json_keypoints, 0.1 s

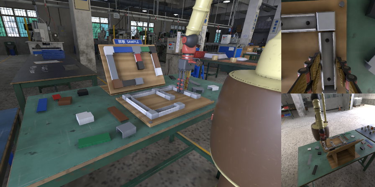R 427 -184 36, 0 0 -100, -27 -96 0, 35. Base. Camera 98 597 307, 61 -71 -36, -75 -66 2
{"arm": {"points": [426.7, -184.9, 155.9, 434.1, -158.0, 36.1, 419.5, -210.7, 35.8]}, "base": [0.0, 0.0, 0.000]}

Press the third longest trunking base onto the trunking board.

{"arm": {"points": [428.2, -185.4, 154.1, 437.7, -150.2, 34.3, 418.9, -219.6, 33.9]}, "base": [-0.1, 0.1, 0.000]}
